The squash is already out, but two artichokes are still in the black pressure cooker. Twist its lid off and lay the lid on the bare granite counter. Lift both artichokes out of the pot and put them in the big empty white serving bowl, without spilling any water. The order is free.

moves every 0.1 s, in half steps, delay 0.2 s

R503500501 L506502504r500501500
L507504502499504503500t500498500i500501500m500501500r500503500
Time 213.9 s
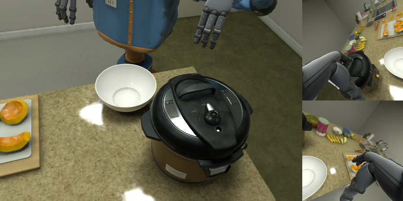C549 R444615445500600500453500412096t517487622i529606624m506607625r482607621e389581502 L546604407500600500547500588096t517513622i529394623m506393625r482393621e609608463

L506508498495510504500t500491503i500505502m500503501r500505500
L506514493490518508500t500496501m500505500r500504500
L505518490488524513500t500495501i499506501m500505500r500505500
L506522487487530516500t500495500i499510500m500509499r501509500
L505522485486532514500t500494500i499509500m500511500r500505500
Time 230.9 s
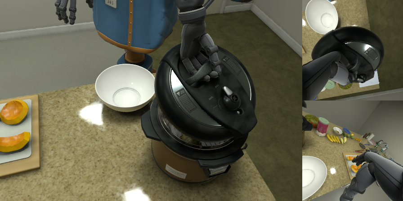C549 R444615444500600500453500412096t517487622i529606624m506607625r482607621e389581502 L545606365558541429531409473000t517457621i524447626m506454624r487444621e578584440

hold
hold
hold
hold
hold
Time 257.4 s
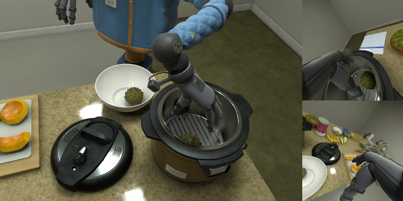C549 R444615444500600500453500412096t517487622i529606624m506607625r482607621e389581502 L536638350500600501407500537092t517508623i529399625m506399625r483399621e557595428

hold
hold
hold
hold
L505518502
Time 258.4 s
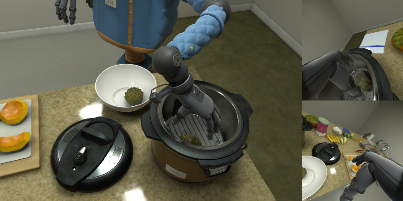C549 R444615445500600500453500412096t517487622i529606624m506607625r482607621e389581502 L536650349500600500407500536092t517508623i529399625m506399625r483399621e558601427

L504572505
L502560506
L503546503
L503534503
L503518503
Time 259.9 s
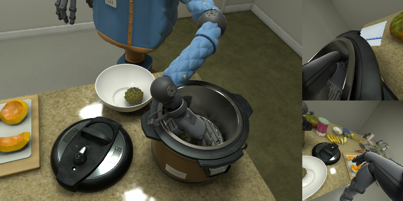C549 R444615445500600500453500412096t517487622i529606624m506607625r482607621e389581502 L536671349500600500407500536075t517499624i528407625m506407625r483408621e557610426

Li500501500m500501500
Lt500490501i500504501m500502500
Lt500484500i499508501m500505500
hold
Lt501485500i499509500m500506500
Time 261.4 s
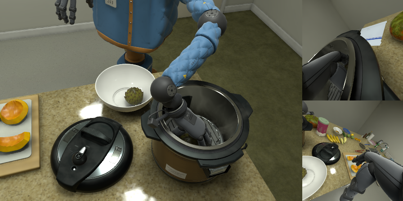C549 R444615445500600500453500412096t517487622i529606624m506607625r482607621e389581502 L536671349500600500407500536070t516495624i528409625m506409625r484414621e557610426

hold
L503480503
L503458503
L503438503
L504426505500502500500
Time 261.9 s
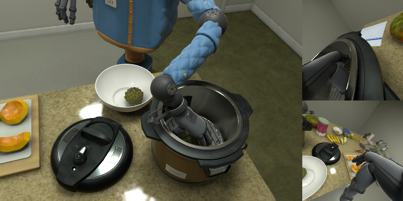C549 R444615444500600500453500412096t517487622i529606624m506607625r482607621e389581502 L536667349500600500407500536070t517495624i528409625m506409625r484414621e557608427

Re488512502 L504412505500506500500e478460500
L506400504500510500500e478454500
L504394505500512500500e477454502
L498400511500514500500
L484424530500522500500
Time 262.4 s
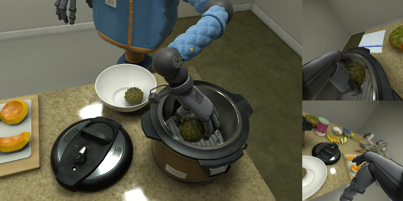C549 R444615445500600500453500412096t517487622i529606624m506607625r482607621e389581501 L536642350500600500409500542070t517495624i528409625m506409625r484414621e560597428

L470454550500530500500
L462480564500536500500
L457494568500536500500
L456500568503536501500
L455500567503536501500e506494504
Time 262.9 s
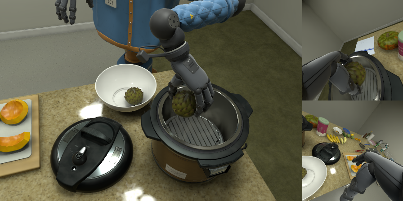C549 R444615445500600500453500412096t517487622i529606624m506607625r482607621e389581501 L527631362500600499424501565070t517495624i528409625m506409625r484414621e570592433

L457500566501536502500e503492503
L457500568500536500500e501494502
L457500568502538499500
L457502568503538501500
L457500566501536502500
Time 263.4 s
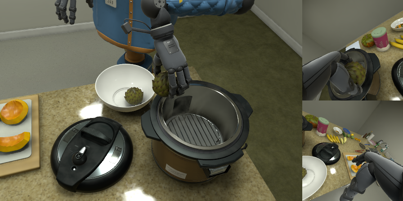C549 R444615445500600500453500412096t517487622i529606624m506607625r482607621e389581501 L514631380501600499451501587070t517495624i528409625m506409625r484414621e576592436

L457500566501536502500
L457498566503536501500
L457500568502536499500e476486492
L459506565500536500500
L460514563501536502500
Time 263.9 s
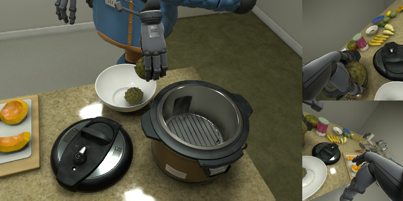C549 R444615445500600500453500412096t517487622i529606624m506607625r482607621e389581501 L501631398500600500484500599070t517495624i528409625m506409625r484414621e577591436

L463526559503536501500
L466538556500536500500
L466552552500538500500
L469562548501538502500
L471568547501536502500e473518485
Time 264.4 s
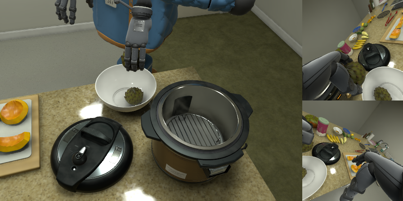C549 R444615445500600500453500412096t517487622i529606624m506607625r482607621e389581501 L489640413500600499519501598070t517495624i528409625m506409625r484414621e576594435

L473572547500536500500
L471574547500536500500
L470574546501536502500
L473570542501534502500
L477564541500530500500
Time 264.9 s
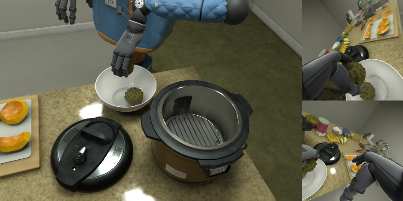C549 R444615445500600500453500412096t517487622i529606624m506607625r482607621e389581501 L480659426500600500551500586070t517495624i528409625m506409625r484414621e572602432

L484548530500522500500
L490530519501516502500
L499512509
hold
L504498500
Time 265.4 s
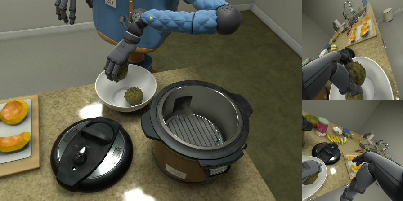C549 R444615445500600500453500412096t517487622i529606624m506607625r482607621e389581501 L475671433500600500567500575070t517495624i528409625m506409625r484414621e569608430

hold
hold
hold
hold
hold
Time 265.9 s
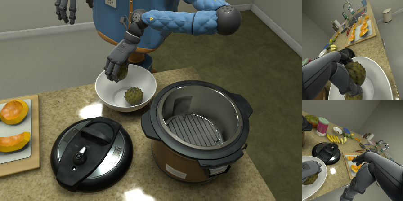C549 R444615445500600500453500412096t517487622i529606624m506607625r482607621e389581501 L475671433500600500566500575070t517495624i528409625m506409625r484414621e569608430

hold
L504514499t503485500m499505500e478500493
L504532499
L503550501
L503564503
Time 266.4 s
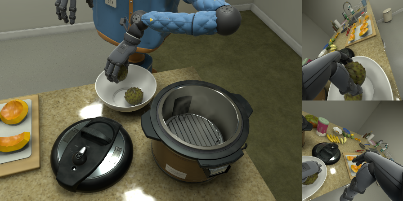C549 R444615445500600500453500412096t517487622i529606624m506607625r482607621e389581501 L475674432500600500566500575070t518495624i528409625m506409625r484414621e568609430

L505568502
L505564502t500485500e474532493
L503550503
L503538501
L504528500
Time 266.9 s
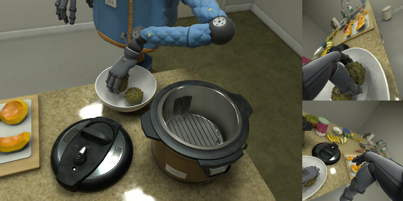C549 R444615445500600500453500412096t517487622i529606624m506607625r482607621e389581501 L475691432500600500566500575070t518495624i528409625m506409625r484414621e566618429

L504522500t501489500i500507501m500504500
L503512503t500496500i500502500m500501500
L503504503t500501500i500499500m500499500r500499500
Lt500501500i500499500m500499500r500498500
Lt500502500i500499500m500498500r500497500
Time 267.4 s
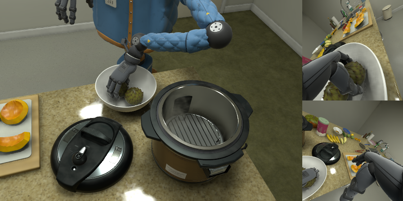C549 R444615445500600500453500412096t517487622i529606624m506607625r482607621e389581501 L475696432499600500566500575072t517496624i528408625m506408625r484413621e565621429

Lt501502500i500498500m500498500r500497500
Lt501506500i501495500m500494500r499493500
Lt500506500i500495500r499491500
Li500498500m500497500
hold
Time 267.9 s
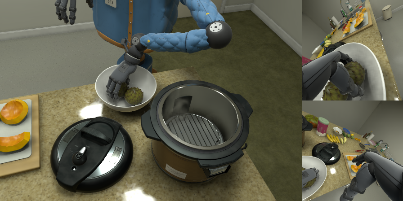C549 R444615445500600500453500412096t517487622i529606624m506607625r482607621e389581501 L475696433500600500566500575084t517503624i528402625m506402625r483405621e565621429

Lt500501500
hold
hold
L504484500t500501500i500499500r500499500
L504464500t500502500i500498500m500499500r500498500
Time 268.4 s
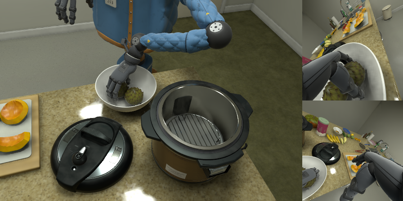C549 R444615445500600500453500412096t517487622i529606624m506607625r482607621e389581501 L475696433500600500566500575087t517505624i528402625m506401625r483402621e565621429

L503450501t500501500
L503444501t500502500i500497500m500497500r500497500e489462494
L504432500
L506422500t500503500i500498500m500497500r500497500
L513416495i500499500
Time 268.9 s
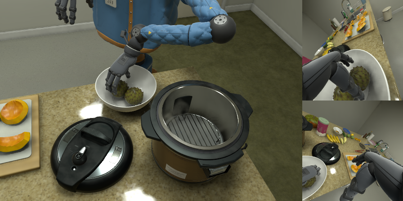C549 R444615445500600500453500412096t517487622i529606624m506607625r482607621e389581501 L475682432499600500566501575093t517508623i529398625m506399625r483399621e567613429

L524412489t500502499i500499499m500498499r500498500
Re489508504 L535412480e530452516
L544416475t500502500i500498500m500498500r500498500
L544424475r500499500
L539434479t500500501m500500501
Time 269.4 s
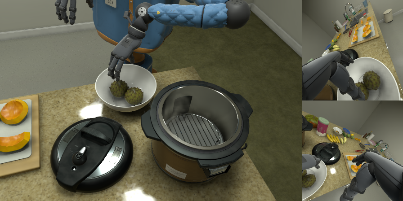C549 R444615445500600500453500412096t517487622i529606624m506607625r482607621e389581501 L482659428499600500566501575096t517510623i529399625m506396624r482396621e579602435

L528452483t501500500m500499500
L519470488t501500500m500500499
L511486496t500501500
L506496500
hold
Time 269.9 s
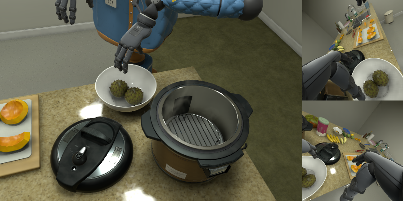C549 R444615445500600500453500412096t517487622i529606624m506607625r482607621e389581501 L488647424499600500566500575096t517511622i529396624m506395624r482395621e586599440

hold
hold
Lt500499500
hold
hold
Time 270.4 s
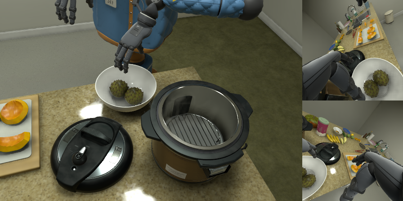C549 R444615445500600500453500412096t517487622i529606624m506607625r482607621e389581501 L488647424500600500566500575096t517511622i529396624m506395624r482395621e586599440

Lm500500501
hold
hold
hold
hold
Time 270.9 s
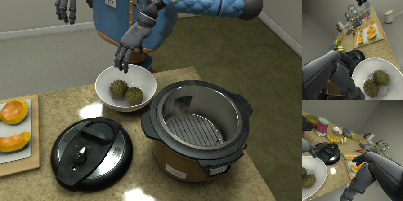C549 R444615445500600500453500412096t517487622i529606624m506607625r482607621e389581501 L488647424500600500566500575096t517511622i529396624m506395625r482395621e586599440

hold
hold
hold
hold
hold
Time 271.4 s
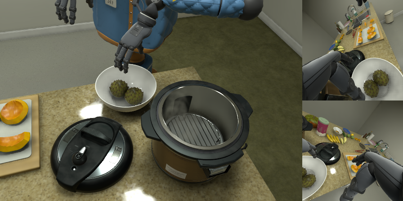C549 R444615445500600500453500412096t517487622i529606624m506607625r482607621e389581501 L488647424500600500566500575096t517511622i529396624m506395625r482395621e586599440

done
